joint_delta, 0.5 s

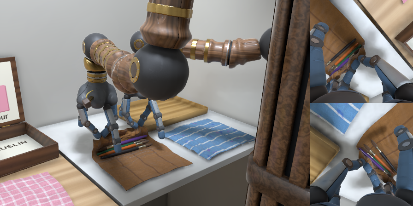R joints -19 5 -15 88 1 -92 -55, 497 27 69, 1 0 -100, 2 100 0, 0, tips 0 2 175, 116 0 177, 0 20 176, -117 0 176. L joints -68 -9 54 98 7 -92 -76, 501 196 70, 1 1 -100, 2 100 1, 0, tips 0 -1 176, 116 0 177, -1 -19 176, -115 0 177. Torso joints 622. Camera -353 691 516, 72 -62 -32, -64 -77 3

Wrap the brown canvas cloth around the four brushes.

R489453489513488529522500t500518486i499500500m500471481r502500501 L504420417515552549579500t500480484i500500500m500531479r500500500
